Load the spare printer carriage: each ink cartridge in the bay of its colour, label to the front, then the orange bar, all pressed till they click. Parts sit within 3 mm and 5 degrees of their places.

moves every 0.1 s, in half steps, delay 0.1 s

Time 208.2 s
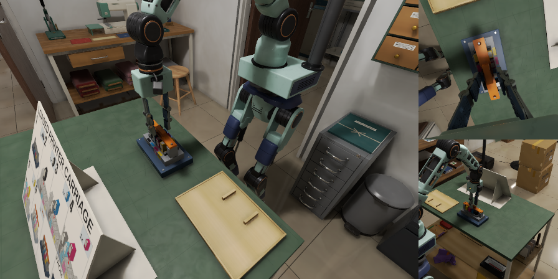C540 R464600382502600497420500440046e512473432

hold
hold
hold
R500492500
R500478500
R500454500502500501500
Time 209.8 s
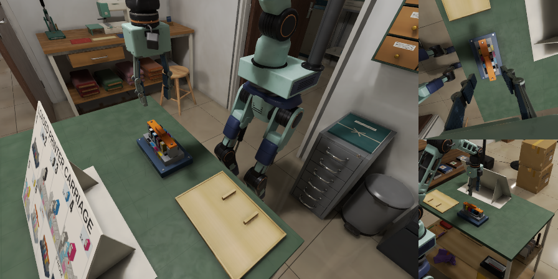C540 R464572382500600500420500440062e522463437

hold
hold
hold
hold
hold
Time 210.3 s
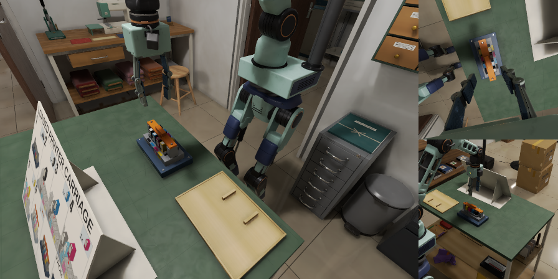C540 R464572382500600500420500440062e522463437

done
